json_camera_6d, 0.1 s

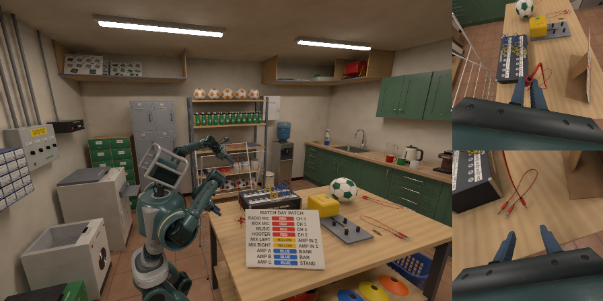R -49 424 1299, 71 65 27, 15 23 -96, 50. L 38 68 1269, 69 59 42, 8 50 -86, 13. Base. Camera 862, -1 -97 -23
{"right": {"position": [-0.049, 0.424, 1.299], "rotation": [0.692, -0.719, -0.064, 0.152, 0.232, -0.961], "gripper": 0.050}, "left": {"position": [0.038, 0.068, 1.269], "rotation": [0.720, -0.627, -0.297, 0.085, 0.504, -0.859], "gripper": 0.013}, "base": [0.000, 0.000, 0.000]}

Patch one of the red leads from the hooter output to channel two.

{"right": {"position": [-0.049, 0.424, 1.299], "rotation": [0.692, -0.719, -0.064, 0.152, 0.232, -0.961], "gripper": 0.050}, "left": {"position": [0.038, 0.068, 1.269], "rotation": [0.720, -0.627, -0.297, 0.085, 0.504, -0.859], "gripper": 0.000}, "base": [0.000, 0.000, 0.000]}
